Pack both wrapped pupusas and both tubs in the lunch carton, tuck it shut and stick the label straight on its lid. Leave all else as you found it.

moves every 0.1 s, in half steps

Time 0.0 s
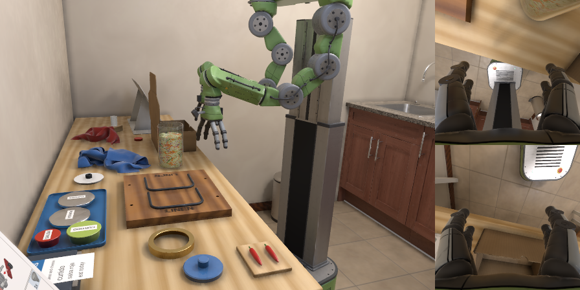C516 R490593673500600500555500416126t518426647i518574647m482574647r482426647e564548660 L498593573500600500445500584126t518574647i518426647m482426647r482574647e574546577

R502498500 L502498500t500499500i500501500m500501500r500499500
R498490484498494502500t500506500i500494500m500494500r500506500 L502498500500472500500t500494500i500506500m500506500r500494500
R494476457493484505500t500509500i500492500m500492500r500508500 L502498500500428500500t500491500i500508500m500508500r500492500
R488466438491476507500t500511503i500484504m500484504r500516504 L502500500500396500500t500489503i500516504m500516504r500484504
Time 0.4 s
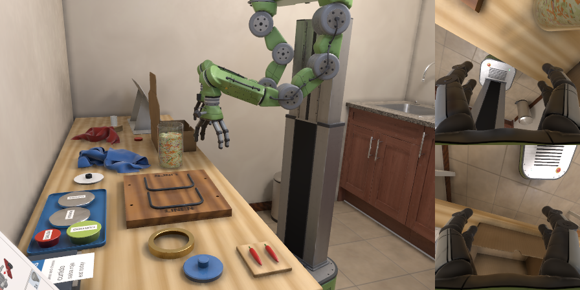C516 R489590667498600497561499421117t518434647i518566647m482566647r482434647e564547660 L498593573500600500421500561117t518566647i518433647m482433647r482567647e573546577

R487464432491472507500t500499500i500500499m500500499r500500499 L504500499500388500500t500501500i500501500m500501500r500499500
R487462432489472505500t500500499i500499499m500499499r500501499 L504498499500386500500t500500499i500501499m500501499r500499499
R487462434489474505500 L502498500500386500500
R487464434489474507500t500503500i500500499m500500499r500500499 L502500500500386500500t500497499i500499499m500499499r500501499
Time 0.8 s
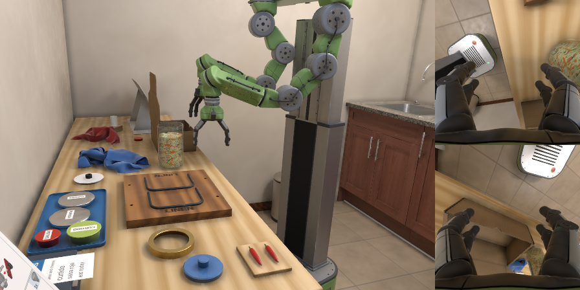C516 R485583653495599490575497434112t518435647i518563647m482563647r482437647e562544662 L498593573500600500401500484112t518565647i518437647m482437647r482563647e573548577

R487464434489474507500t500516502i500476502m500476502r500524502 L502500500500388500500t500484502i500523502m500523502r500477502
R487462434487474506500t500501500i500499500m500499500r500501500 L515486482502408502500t500498500i500503500m500503500r500497500
R487462434487474506500i500505499m500505499r500495499 L535464452507442509500t500504500i500495499m500495499r500505499
R489464432489474507500i500512498m500512498r500488498 L550450430510464514500t500508499
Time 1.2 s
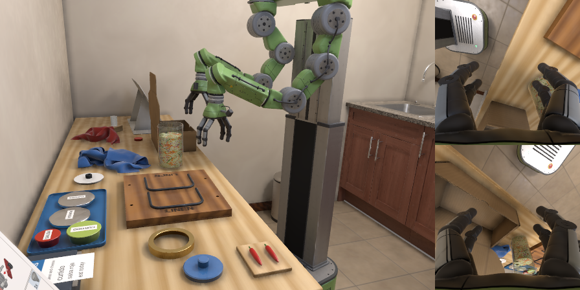C516 R482575639494598481586496450106t518438647i518560648m482560648r482440648e557542662 L502588567495600502426498433106t518562647i518440648m482440648r482560648e576550576

R489462432489474507500 L555446423510472514500
R489462434489474507500 L555446425508472513500
R485462435489474507500 L553448427509472511500e541486483
R485464435489474507500 L551448426509472511500e540476487
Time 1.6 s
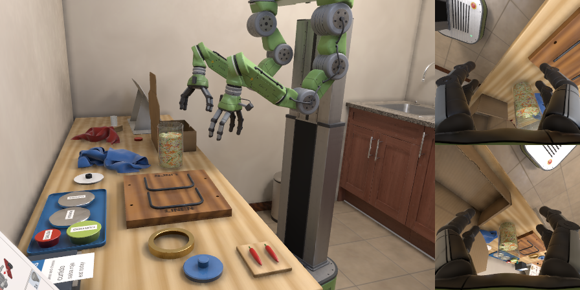C516 R479568624494596474595497467110t518437647i518563647m482563647r482437647e551540661 L513577552484598507442497419111t518563647i518437647m482437647r482563647e586550572

R485464433489474507500 L551448426511472512500e538470489
R487464436489474507500 L552448429510472514500e535470493
R487462436489474507500 L555446427508472513500e533466494
R491472450491480505500 L555446427508472513500e525468491
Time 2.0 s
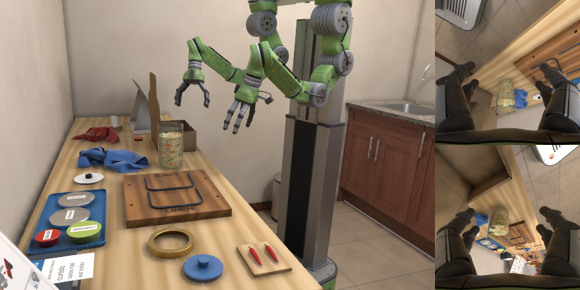C516 R476560611495594466599500486111t518437647i518563647m482563647r482437647e543538658 L523566536473596510460498408111t518564647i518437647m482437647r482563647e594543570

R497486477 L552448429508472513500e519470491
L540462447507478509500e511476491
L519482476
hold
